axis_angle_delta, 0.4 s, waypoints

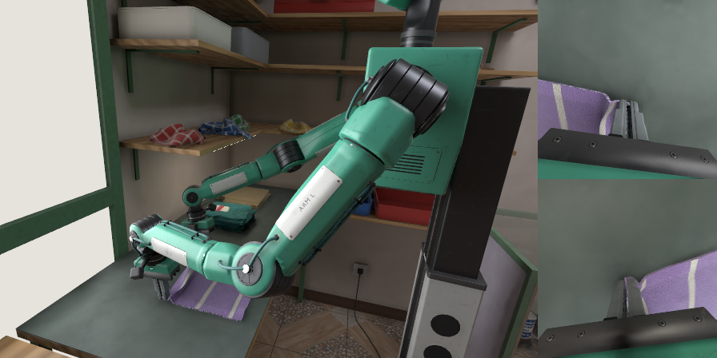R 649 13 816, -21 8 -97, -98 -6 21, 4. L 613 261 815, -9 -11 -99, 99 9 -10, 4. Base. Camera 96 839 1387, 33 -90 -28, -93 -36 5

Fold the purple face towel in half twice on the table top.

right position: -0.1 0.1 -0.1; rotation: 0.45 -0.89 0.00 1.3; gripper: 0.4
left position: -0.1 -0.1 -0.1; rotation: -0.22 0.97 0.00 1.2; gripper: 0.4
base: 0.0 0.0 0.0
